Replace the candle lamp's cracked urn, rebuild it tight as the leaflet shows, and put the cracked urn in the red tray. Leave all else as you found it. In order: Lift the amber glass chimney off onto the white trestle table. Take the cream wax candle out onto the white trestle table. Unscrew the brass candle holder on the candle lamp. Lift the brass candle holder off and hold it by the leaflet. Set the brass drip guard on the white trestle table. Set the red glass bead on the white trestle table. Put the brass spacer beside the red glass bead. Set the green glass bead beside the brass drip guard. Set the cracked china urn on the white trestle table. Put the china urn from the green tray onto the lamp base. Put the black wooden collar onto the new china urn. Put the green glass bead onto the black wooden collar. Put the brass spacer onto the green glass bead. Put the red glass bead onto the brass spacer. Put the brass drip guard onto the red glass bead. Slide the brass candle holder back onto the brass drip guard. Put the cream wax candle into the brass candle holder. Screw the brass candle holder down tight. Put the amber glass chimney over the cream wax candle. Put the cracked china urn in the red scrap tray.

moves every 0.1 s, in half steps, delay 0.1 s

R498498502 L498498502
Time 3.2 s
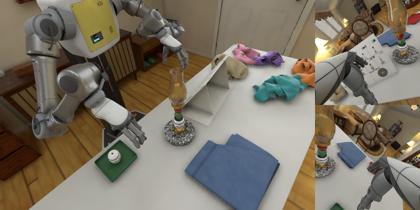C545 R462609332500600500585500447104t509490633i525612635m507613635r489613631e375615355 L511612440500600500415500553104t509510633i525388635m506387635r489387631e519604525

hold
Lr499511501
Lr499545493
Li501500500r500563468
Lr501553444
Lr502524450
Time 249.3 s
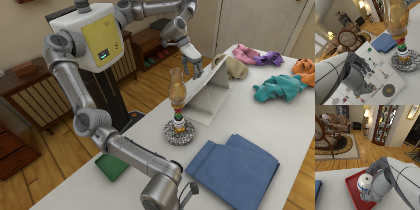C545 R518655260540591509521501402048t513517634i526582635m507582636r489546560e428604343 L531619421500600500434500575038t514476634i526423635m507422635r489456571e542565526

Rt499518497
Rt499518497
R497494508t499518497
Rt499518497
Rt499518497
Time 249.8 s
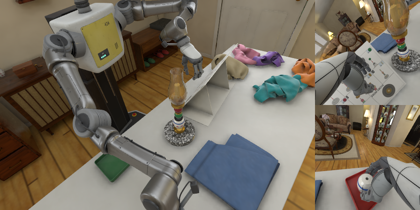C545 R518655260540591509521500402048t513518634i526582635m507582636r489546560e428604343 L531619421500600500434500575038t514476634i526423635m507422635r489456571e542565526

Rt499518497
Rt499518497m500492498
R496494506500504500500t499518497
R489488507500512500500t499518497
R485484509500518502500t499518497
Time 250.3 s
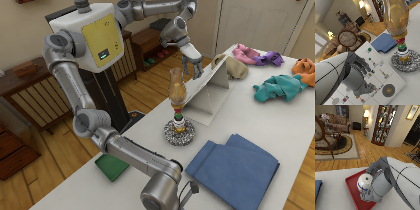C545 R518655261540591508519500402048t513518634i526582635m507582636r489546560e426606343 L531619421500600500434500575038t514476634i526423635m507422635r489456571e542565526

R483486509500524502500t499518497
R485492509498522500500t499518497
R487508509498514500500t499518497
R491512507500506500500t499518497
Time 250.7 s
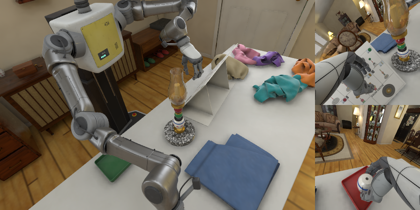C545 R514653261540592501503500400048t513518634i526582635m507582636r489546560e424610344 L531619421500600500434500575038t514476634i526423635m507422635r489456571e542565526

R494506506t499518497
Rt499518497
Rt499518497
Rt499518497
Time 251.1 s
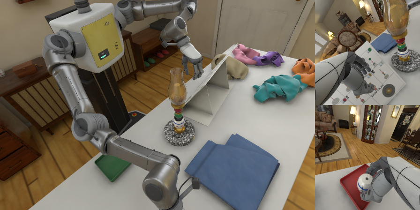C545 R514655262540592501502500400048t513518634i526582635m507582636r489546560e423610344 L531619421500600500434500575038t514476634i526423635m507422635r489456571e542565526

Rt499518497
R498496502t499518497
R498496500t499518497
Rt499518497
Rt499518497
Rt499518497
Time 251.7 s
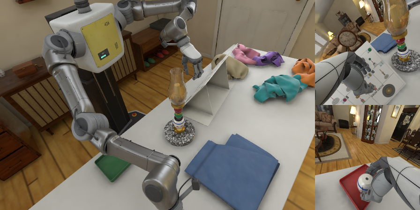C545 R514655261540592501502500400048t513518634i526582635m507582636r489546560e424610344 L531619421500600500434500575038t514476634i526423635m507422635r489456571e542565526

Rt498518497
Rt498518497
R500498504502500502500t498518497
R500504502502500504500t498518497
R500514502t498518497i498491499
R500522504500502502500t498518497
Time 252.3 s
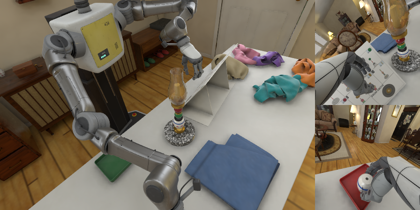C545 R514656261539592502502501400048t513517634i526582635m507582636r489546560e425609345 L531619421500600500434500575038t514476634i526423635m507422635r489456571e542565526

R498522504t498518497
R498518504t499513498i499493499m500494498
R498512504t499504500i500498500m500498500
R496504504t500499500i501500500m500501500
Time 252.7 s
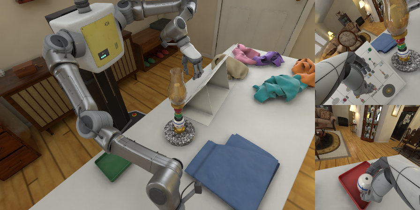C545 R514662261538593501501501400049t513517634i525582635m507582636r489546560e428610347 L531619421500600500434500575038t514476634i526423635m507422635r489456571e542565526

Ri500501500
R498498504i500501500m500501500
Rt500500499i500501500m500501500
R498498504t500498500i500503500m500503500
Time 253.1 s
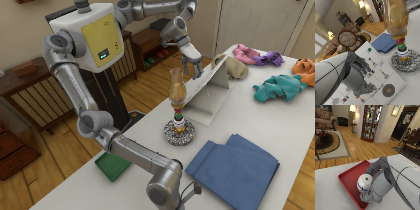C545 R514662261538593501501501400052t513515634i526583636m507583636r489546560e428610347 L531619421500600500434500575038t514476634i526423635m507422635r489456571e542565526

Rt499494500i500506500m500507500r500499503
Ri500506500r500498506
Rt500498500r500497507
R498488504i500502500r500499506
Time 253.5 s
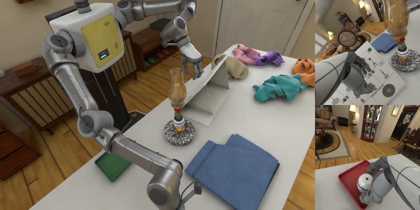C545 R514662261538593501501501400063t512510634i526589636m507590636r489544565e428610347 L531619421500600500434500575038t514476634i526423635m507422635r489456571e542565526

R498468504r500500505
R496450504r500500503
R496438502r500500502e491480483
R498430504t500498500i500503500m500503500e493474481
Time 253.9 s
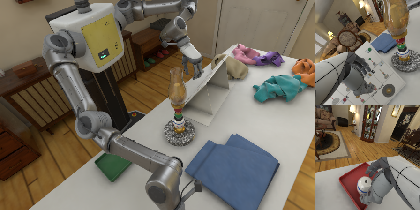C545 R514655261538593501501501400063t512511634i526590636m507590636r489544571e425608344 L531619421500600500434500575038t514476634i526423635m507422635r489456571e542565526

R498418504t499495500i500506500m500506500
R497412508t499491500i500509500m500509500
R491408517t498490500i500510500m500510500
R481412535t498489500i500510500m500511500
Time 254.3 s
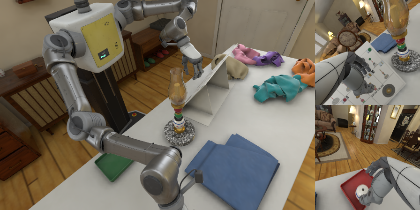C545 R514638262538593501501501400078t511504634i526598636m507598636r489544571e421604340 L531619421500600500434500575038t514476634i526423635m507422635r489456571e542565526

R470426552t498489500i500509500m500511500
R465446562t499491499i500508499m500509499
R470466556i500505499m500506499
R479482541e476508496
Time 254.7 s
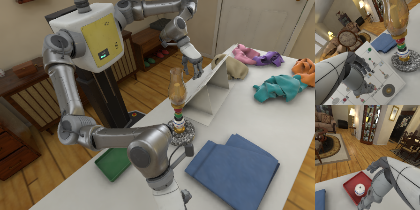C545 R508623273538592500500500400103t509491633i526610635m507611635r489544571e412608338 L531619421500600500434500575038t514476634i526423635m507422635r489456571e542565526

R490492521
Ri500501500
hold
hold
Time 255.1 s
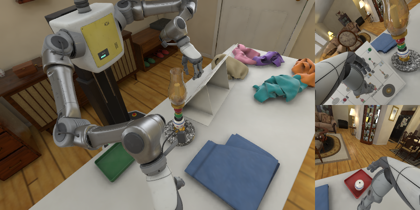C545 R506622277538593501501501400104t509490633i526612635m507613635r489544571e410608337 L531619421500600500434500575038t514476634i526423635m507422635r489456571e542565526

hold
hold
R498498502
hold
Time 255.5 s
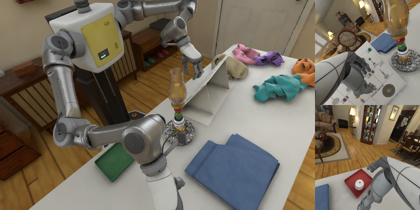C545 R506622277538593501501501400104t509490633i526613635m507613635r489544571e410608337 L531619421500600500434500575038t514476634i526423635m507422635r489456571e542565526

hold
hold
hold
hold
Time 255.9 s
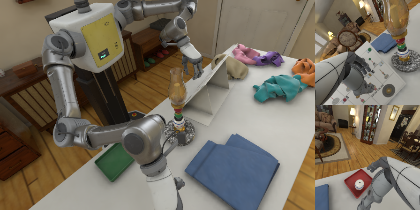C545 R506622277538593501501501400104t509490633i526613635m507613635r489544571e410608337 L531619421500600500434500575038t514476634i526423635m507422635r489456571e542565526

done
